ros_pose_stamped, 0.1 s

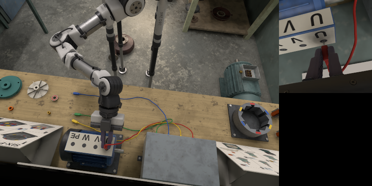R 854 -3 199, 74 0 -67, 0 100 0, 12. Camera 966 106 854, -46 -2 -89, -12 99 4
pose: {position: {x: 0.8541, y: -0.0031, z: 0.1988}, orientation: {x: -0.002, y: 0.915, z: 0.001, w: 0.404}}
gripper: {position: 0.0119}

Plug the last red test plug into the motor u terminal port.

pose: {position: {x: 0.8543, y: -0.0031, z: 0.1949}, orientation: {x: -0.001, y: 0.915, z: 0.001, w: 0.403}}
gripper: {position: 0.0000}
